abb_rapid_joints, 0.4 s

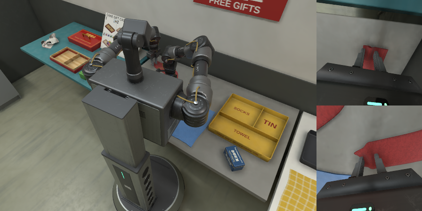R joints 100 -14 -121 83 -58 14 77, 478 58 14, 0 0 -100, 94 35 0, 31. L joints 96 13 -140 47 -54 35 -151, 681 302 14, 1 0 -100, 97 -25 0, 26. Torso joints 679. Base. Camera -448 -405 979, 57 35 -74, 49 -87 -4
T_ROB_R: MoveAbsJ [99.9,-13.6,-121.3,82.9,-57.7,13.5,77.1], vmax, fine, tool0;
T_ROB_R: g_MoveTo 30.7;
T_ROB_L: MoveAbsJ [95.8,12.7,-139.8,47.5,-53.9,34.9,-150.5], vmax, fine, tool0;
T_ROB_L: g_MoveTo 25.7;
Set_torso [678.8];
Set_base [0.0,0.0,0.0];

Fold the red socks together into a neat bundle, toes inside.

T_ROB_R: MoveAbsJ [99.5,-14.3,-122.0,80.1,-57.5,14.4,75.5], vmax, fine, tool0;
T_ROB_R: g_MoveTo 10.7;
T_ROB_L: MoveAbsJ [94.1,10.0,-142.4,41.3,-53.2,39.2,-151.5], vmax, fine, tool0;
T_ROB_L: g_MoveTo 7.5;
Set_base [0.1,0.0,0.0];
